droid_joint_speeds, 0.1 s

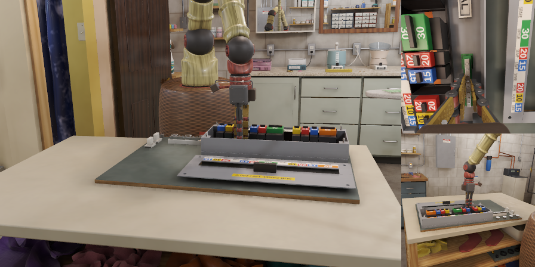R joints -5 23 34 85 1 38 -63, 611 50 59, -1 1 -100, 92 -39 -2, 10. Torso joints 277. Camera 1853 -234 410, -96 12 -25, 13 99 -3

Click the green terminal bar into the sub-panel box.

[0.00, -0.05, 0.00, 0.04, 0.00, -0.01, 0.00, 0.93, 0.001]
